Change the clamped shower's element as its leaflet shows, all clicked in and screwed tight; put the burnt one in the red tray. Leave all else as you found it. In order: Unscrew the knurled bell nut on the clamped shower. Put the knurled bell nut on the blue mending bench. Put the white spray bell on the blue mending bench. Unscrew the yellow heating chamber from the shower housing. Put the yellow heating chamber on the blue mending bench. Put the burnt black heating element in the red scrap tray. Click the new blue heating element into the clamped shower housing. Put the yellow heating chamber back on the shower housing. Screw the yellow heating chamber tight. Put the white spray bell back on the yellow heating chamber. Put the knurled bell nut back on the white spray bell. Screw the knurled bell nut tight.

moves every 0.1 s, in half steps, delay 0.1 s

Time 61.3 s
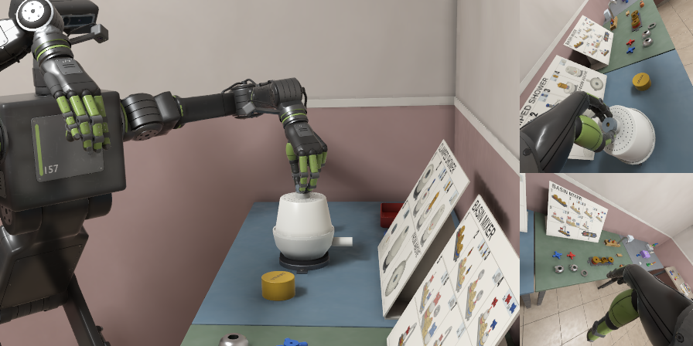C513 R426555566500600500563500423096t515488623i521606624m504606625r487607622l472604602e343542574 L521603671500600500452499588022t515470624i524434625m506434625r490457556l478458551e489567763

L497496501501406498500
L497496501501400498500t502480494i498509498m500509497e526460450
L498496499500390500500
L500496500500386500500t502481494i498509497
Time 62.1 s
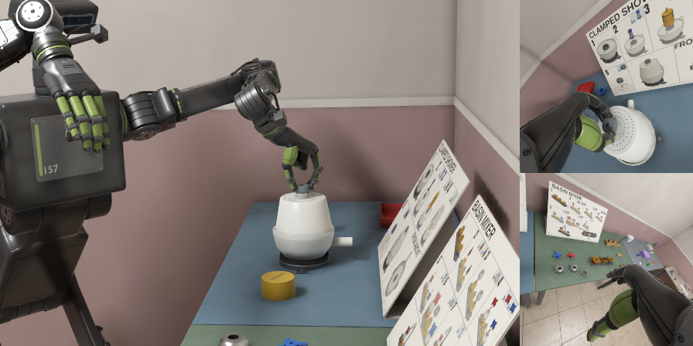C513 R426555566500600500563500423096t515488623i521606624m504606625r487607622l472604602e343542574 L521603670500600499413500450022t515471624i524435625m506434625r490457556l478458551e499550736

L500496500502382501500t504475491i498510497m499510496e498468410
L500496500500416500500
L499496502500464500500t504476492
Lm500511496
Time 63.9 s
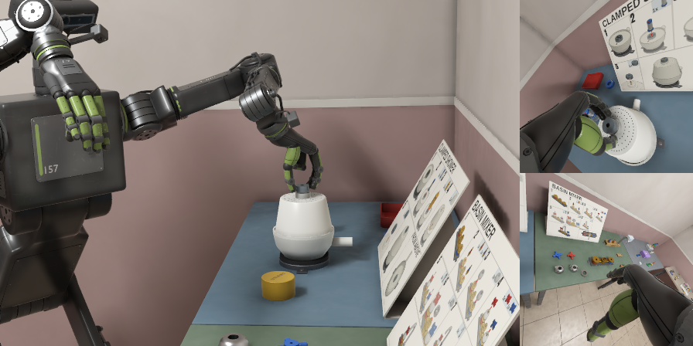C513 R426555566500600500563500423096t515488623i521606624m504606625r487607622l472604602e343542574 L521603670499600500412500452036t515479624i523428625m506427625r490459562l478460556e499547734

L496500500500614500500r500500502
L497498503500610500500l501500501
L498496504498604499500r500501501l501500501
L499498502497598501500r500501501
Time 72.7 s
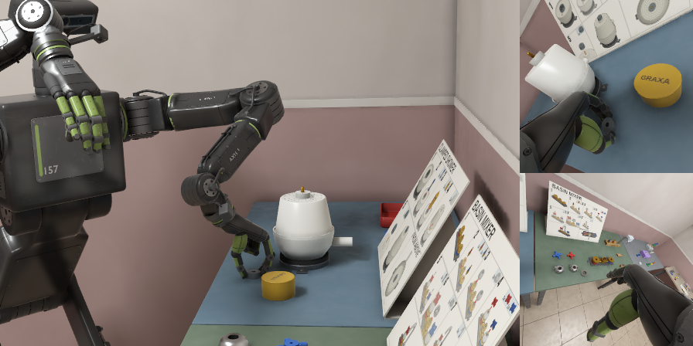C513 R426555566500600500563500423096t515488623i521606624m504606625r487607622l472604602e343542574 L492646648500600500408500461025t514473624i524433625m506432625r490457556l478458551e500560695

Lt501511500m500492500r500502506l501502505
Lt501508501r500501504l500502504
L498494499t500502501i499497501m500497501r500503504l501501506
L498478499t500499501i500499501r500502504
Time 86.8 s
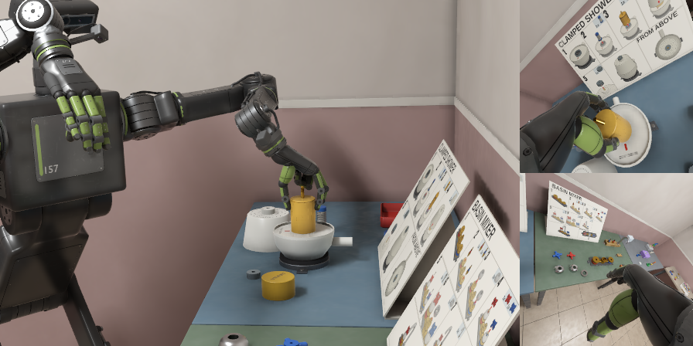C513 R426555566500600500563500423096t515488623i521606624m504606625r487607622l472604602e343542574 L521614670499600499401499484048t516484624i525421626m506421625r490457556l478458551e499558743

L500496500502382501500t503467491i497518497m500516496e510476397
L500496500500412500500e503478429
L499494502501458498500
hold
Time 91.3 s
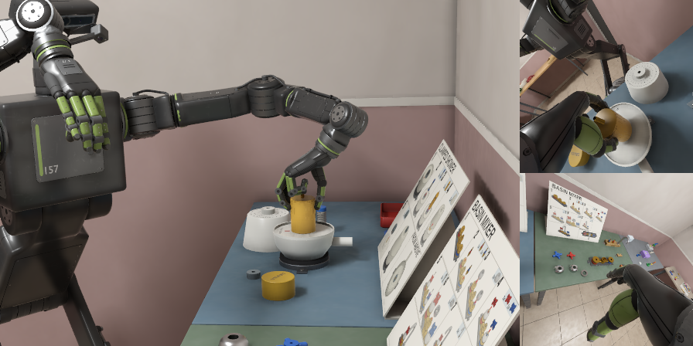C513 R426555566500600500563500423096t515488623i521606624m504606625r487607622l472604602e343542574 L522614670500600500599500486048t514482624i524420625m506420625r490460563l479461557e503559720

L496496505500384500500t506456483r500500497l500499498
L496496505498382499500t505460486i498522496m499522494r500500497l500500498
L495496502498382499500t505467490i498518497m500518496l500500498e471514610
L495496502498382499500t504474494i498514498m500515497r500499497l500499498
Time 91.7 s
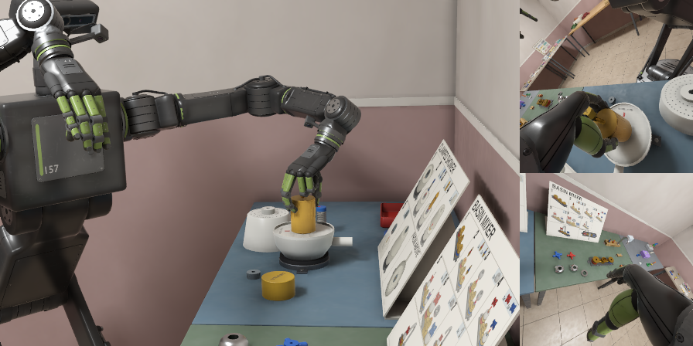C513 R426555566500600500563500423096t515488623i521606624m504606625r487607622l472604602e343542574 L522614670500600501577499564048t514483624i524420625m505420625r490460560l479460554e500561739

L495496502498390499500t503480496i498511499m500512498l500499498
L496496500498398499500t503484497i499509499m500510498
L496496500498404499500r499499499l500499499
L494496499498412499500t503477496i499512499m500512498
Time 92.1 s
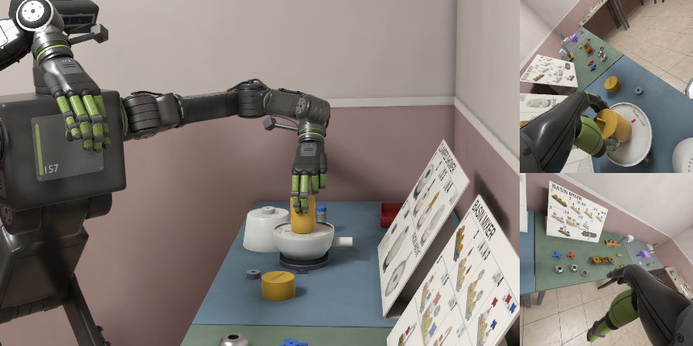C513 R426555566500600500563500423096t515488623i521606624m504606625r487607622l472604602e343542574 L522614671500600501508499600049t515484624i524420625m506421625r490459557l479459552e493566758

L494496499498414499500t503466491i498517498m500517496r500498499
L494496499498416499500t505456484i498522495m500522493
L494496499498416499500
L494496499500414500500t505459486i498521496m500521494
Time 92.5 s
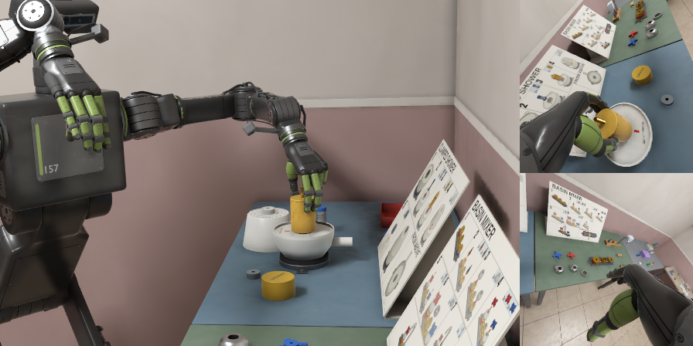C513 R426555566500600500563500423096t515488623i521606624m504606625r487607622l472604602e343542574 L521614671500600500448500586048t515483624i524420625m506421625r490457556l478458551e489568765

L495496498500408500500t504461487
L495496498500402500500t504466490i498518497m500518495e531472446
L496496498500394500500t503471492i498515498m500515496
L497496497501388498500t502476494i499513498m500513497e541454402
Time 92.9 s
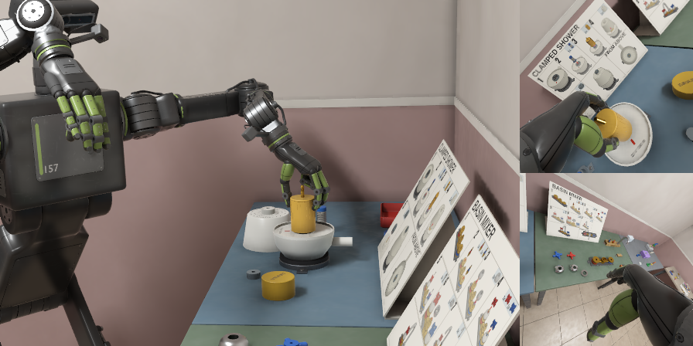C513 R426555566500600500563500423096t515488623i521606624m504606625r487607622l472604602e343542574 L521614671499600500405499532048t516483625i524420625m506421625r490457556l478458551e493565758

L497496497501384498500t501479496i499511499m500511498
L499494497501382498500t502479496
L500496496501380498500t502475495i499512499m500512498e519472388
L499496497501384498500t503471493i499513498m500513497e508464398
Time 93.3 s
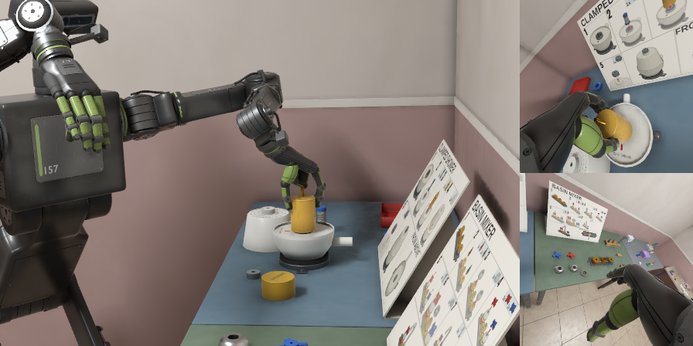C513 R426555566500600500563500423096t515488623i521606624m504606625r487607622l472604602e343542574 L521614670499600500414499450049t515485624i524421625m506421625r490457556l478458551e501557736

L499494497501420498500t505465491i498515498m500516496
Lt506463489i498517497m500518495
L500496500t506463489
L500496500498498499500
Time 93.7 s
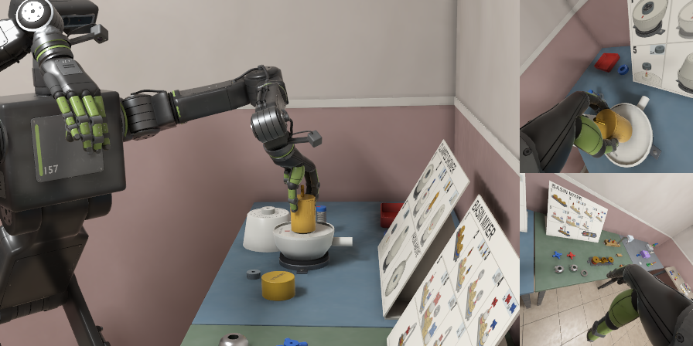C513 R426555566500600500563500423096t515488623i521606624m504606625r487607622l472604602e343542574 L521614670499600500445500417048t514484624i524421625m506421625r490457556l478458551e502553723

Lt505465490m500517495
Lt504471493i498514498m500514496
Lt502488499i499506500m500506499
Lt500501500i500499500m500499500
Lt500503500i500497500m500497500
Lt500504500i500495500m500495500
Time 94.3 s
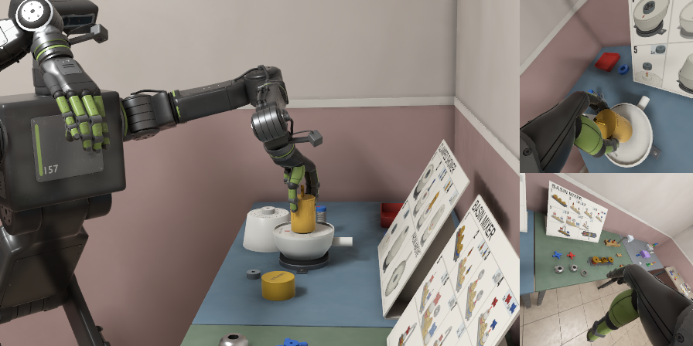C513 R426555566500600500563500423096t515488623i521606624m504606625r487607622l472604602e343542574 L521614670499600500446500416050t514485625i523420626m506421625r490457556l478458551e502553722

Lt501506500i500495500m500494500r500501502l500501501
Lt501504500i500499500m500498500r500502506l500502505
Lt501501500m500501500r500501505l500501504
L497496501501504498500t500501500i500499500m500499500r500501503l500501502
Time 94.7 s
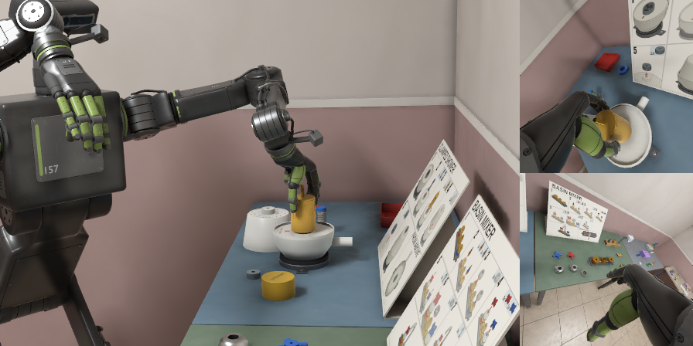C513 R426555566500600500563500423096t515488623i521606624m504606625r487607622l472604602e343542574 L521614670500600500446500416062t515491625i524415626m506415625r490458559l478460553e502553722

L497498503500540500500r500500502l500500502e497492523
L498498504500584500500
L498498505500610500500r500500502
L496498505500616500500r500500502l501500502
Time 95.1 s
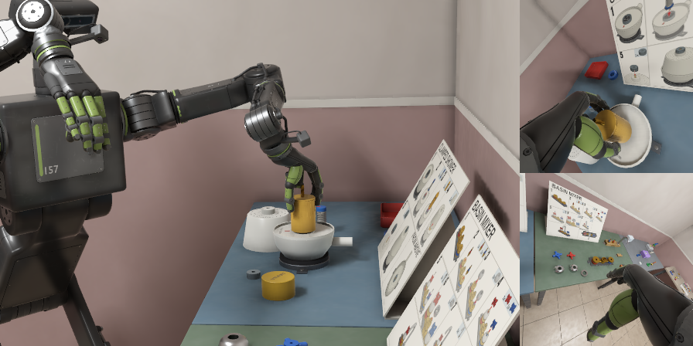C513 R426555566500600500563500423096t515488623i521606624m504606625r487607622l472604602e343542574 L521614670500600500423500436063t515492625i524414626m506414625r490459563l478460557e501552729

L497498503500616500500
L497498501498616499500r500500502
L497498501498612499500l500500501
L497496501498602499500r500501501l500501501
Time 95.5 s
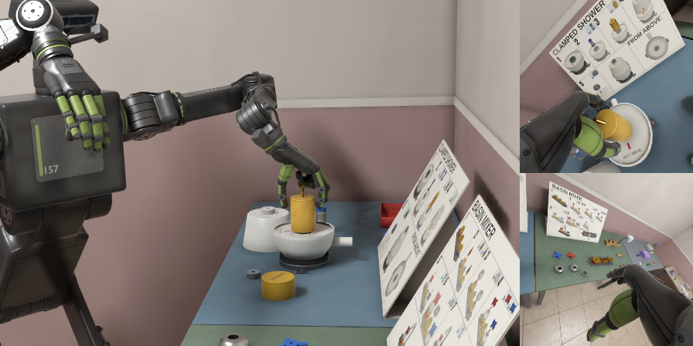C513 R426555566500600500563500423096t515488623i521606624m504606625r487607622l472604602e343542574 L521614670500600501402499518063t515492625i524414626m506414625r490459565l479460558e496561752

L497496501499594502500
L500496500499590502500
L500498500497584501500
L500498500497584501500
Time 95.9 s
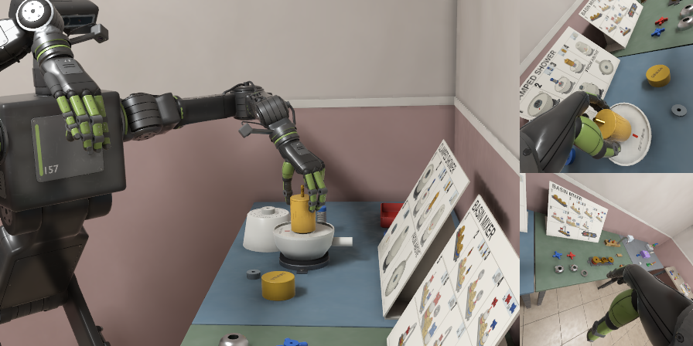C513 R426555566500600500563500423096t515488623i521606624m504606625r487607622l472604602e343542574 L521614671500600501438499579063t515492625i524414626m506414625r491460566l479461559e489568763

L500498500497584501500
L500496500498584499500
L500496500500586500500e522478460
L500498500500594500500
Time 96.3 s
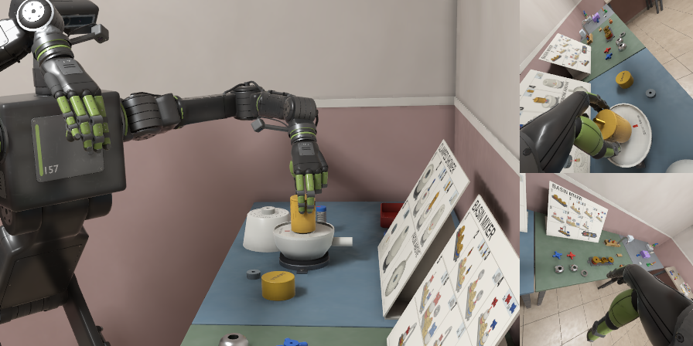C513 R426555566500600500563500423096t515488623i521606624m504606625r487607622l472604602e343542574 L521614670500600500496500600063t515492625i524414626m506414625r491460566l479461559e490567762

L500496500500602500500
L498500499500610500500
L497498497500614500500
L496498498500618500500
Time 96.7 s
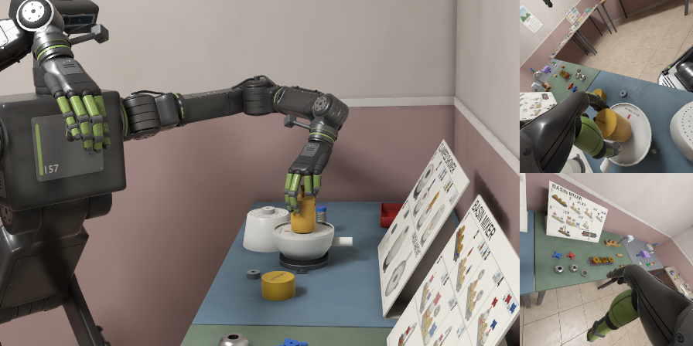C513 R426555566500600500563500423096t515488623i521606624m504606625r487607622l472604602e343542574 L522614670500600500565500576063t515492625i524414626m506414625r491460566l479461559e498562747

L498496499500618500500t500498500i500501500m500502500e519484388
L497498501502616501500t501483499i500508500m500509499r500500498l500499499
L497496501503596499500t500492500m500509500r499500500l501500500
L497498501503552499500t500494499i500504499m500504499
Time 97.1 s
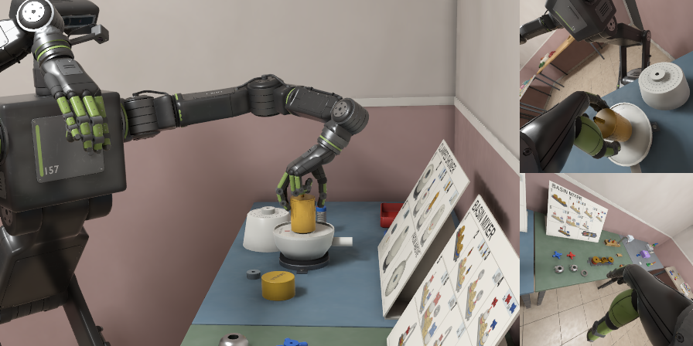C513 R426555566500600500563500423096t515488623i521606624m504606625r487607622l472604602e343542574 L522614670500600499600500500055t515487625i524417626m506417625r491460565l479461559e503559725

Lt501478495i499510498m500511497r500499499l500500499
Lt503460487i498519496m500520494r500500497l500500497
L499496502501478498500t504455483i498523496m500523493r500500497
L498496504501432498500t504454482i498526495m500526492r500500497l501499497e499500546
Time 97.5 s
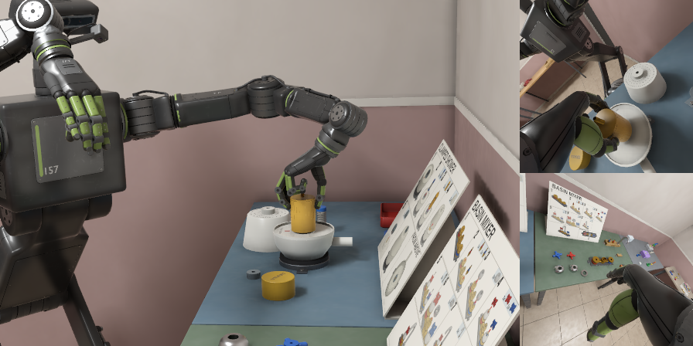C513 R426555566500600500563500423096t515488623i521606624m504606625r487607622l472604602e343542575 L522614670500600500597500477048t516483624i524420625m505420625r490460564l479461558e503559720

L497496503501396498500m500527492r500500497
L497494503500384500500t504458484i497524495m500525493r500500497l501499498
L497494503498382499500t504462487i497520496m500521494r500500497l500500498
L497494503498382499500t504470492i497516498m500517496l500500498e469514609
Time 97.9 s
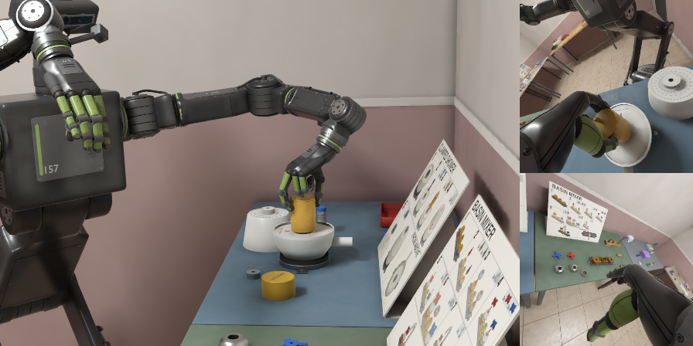C513 R426555566500600500563500423096t515488623i521606624m504606625r487607622l472604602e343542574 L522614670500600501591500541047t514483624i525421625m506420625r490460560l479460555e501561735

L496494500499386497500t503478495i498511498m500513497r500499497l500500498
L496494500499394497500t503483497i498509499m500511498l500499498
L496494500498400499500t502486497i499508499m500510498
L496494500498408499500t502484497r500499499l500499499
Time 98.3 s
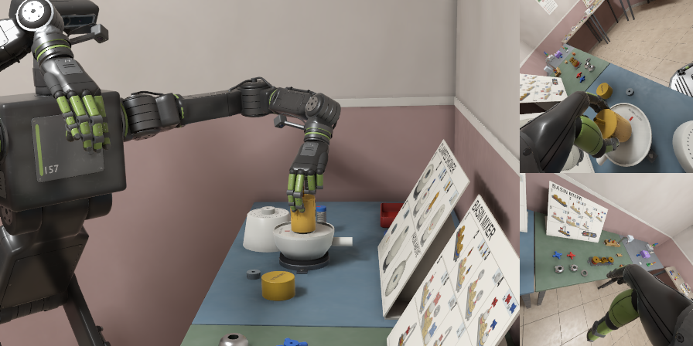C513 R426555566500600500563500423096t515488623i521606624m504606625r487607622l472604602e343542574 L522614670500600501531499595049t515484624i524420625m506420625r490459557l479459552e494565756

L496494500499412497500t503475495i498512499m500514497r499498499
L496494500499416497500t504463489i498519497m500520495
L496494500499416497500t505456484i497523495m500523493
L496494500501416498500t505457485
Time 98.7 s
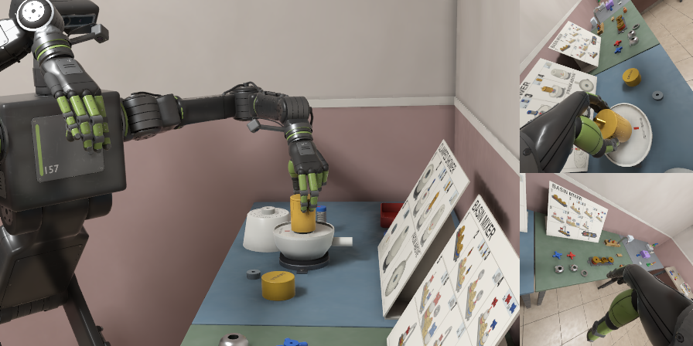C513 R426555566500600500563500423096t515488623i521606624m504606625r487607622l472604602e343542574 L521614671500600500466500594048t515483624i524421625m506421625r490457556l478458551e489568764

L496494500500414500500t505459486i497522496
L496494500500408500500t504463488i498520496m500520494
Re500500500 L496494500501402498500t503468491i498517497m500517495e534468438
L496494498503394499500t502474494i498514498m500515497
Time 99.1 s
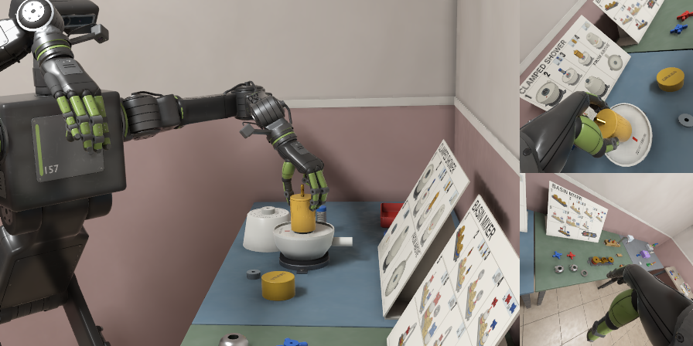C513 R426555566500600500563500423096t515488623i521606624m504606625r487607622l472604602e343542574 L521613671499600500416499554047t516483624i524420625m506421625r490457556l478458551e491567761

L499492497503388499500t502477495i498512498m500513497
L499494497503384499500t501479496i498511499m501512498e536458385
L499492497501382498500t501481497i498509499m501510498
L499490497503382499500t502479496i498510499m501511498e516464391
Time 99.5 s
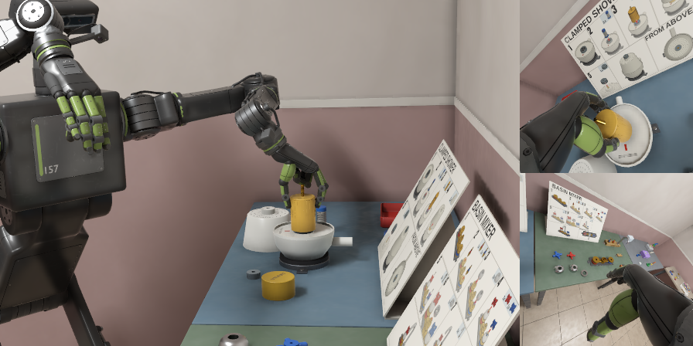C513 R426555566500600500563500423096t515488623i521606624m504606625r487607622l472604602e343542574 L521613670499600499403499476048t516484625i524421625m506421625r490457556l478458551e500558741

L499488497503390499500t503473494i498511498m500513497e504454408
L498486499501432498500t504468492i498514498m500515496e498466440
L498488499500474500500t504465490i498516497m500517495
Lt503463489i498518497m500519495
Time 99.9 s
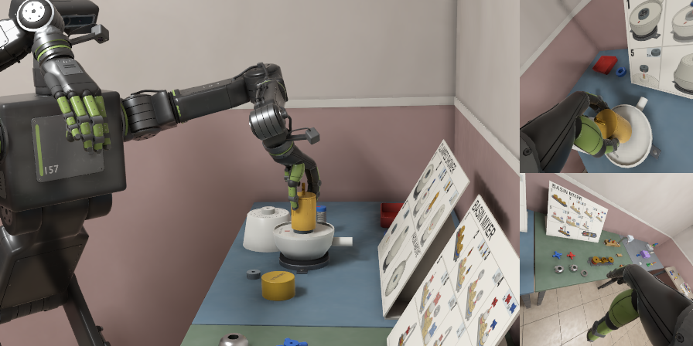C513 R426555566500600500563500423096t515488623i521606624m504606625r487607622l472604602e343542574 L521612670500600500444500417048t516484624i524421625m506421625r490457556l478458551e501551723

Lm500519494
Lt503465490m500518495
Lt502467491i498516497m500517495
Lt502470493i498515498m500515496
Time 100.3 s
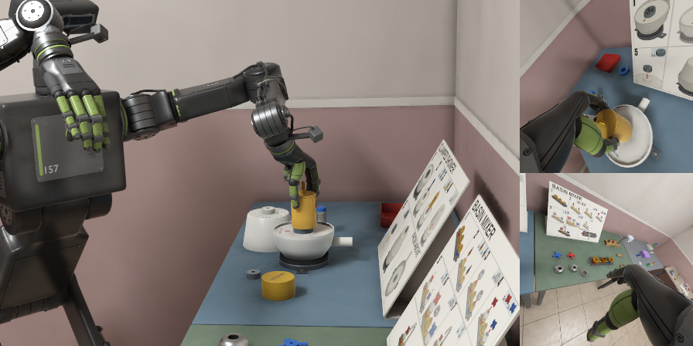C513 R426555566500600500563500423096t515488623i521606624m504606625r487607622l472604602e343542574 L521612670500600500446500416048t516484625i524421626m506421625r490457556l478458551e501551722

R497498501 L497498501t502473494i498513498m500514496
L499498502t501475494i498512498m501513496
Lt501476495m501512497
Li498511498
Lt501472493i498514498m500514496
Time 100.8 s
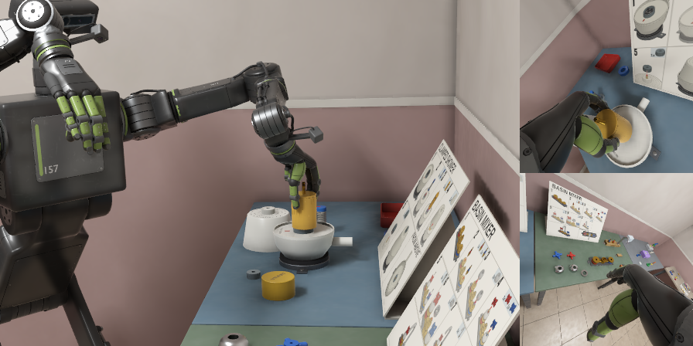C513 R426555566500600500563500423096t515488623i521606624m504606625r487607622l472604602e343542574 L522612670500600500446500416048t516484624i524421625m506421625r490457556l478458551e501551722

L497490501t502469492i498515498m500515496
L497480501t502467491i498516497m500517495
L497458501t502465490i498517497m500518495e495478498
L497434501e489460500
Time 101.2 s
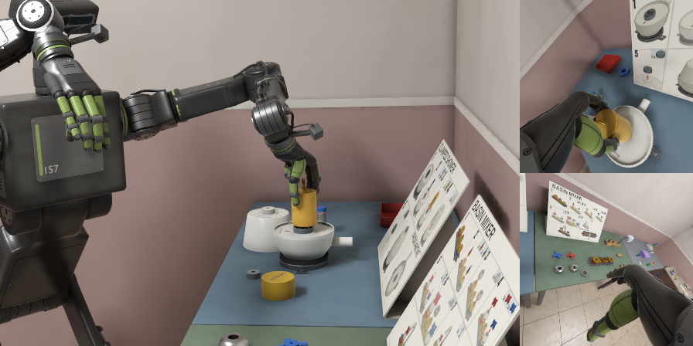C513 R426555566500600500563500423096t515488623i521606624m504606625r487607622l472604602e343542574 L522609670500600500446500416048t516484624i524421625m506421625r490457556l478458551e501550723

L503420484501508498500t502466490e488458488
L511422455501524498500t502468491i498516497m501517495e491470470
L518452425500542500500t502469492i498515498m501516496e494482454
L525498404500554500500t502471493e495494441
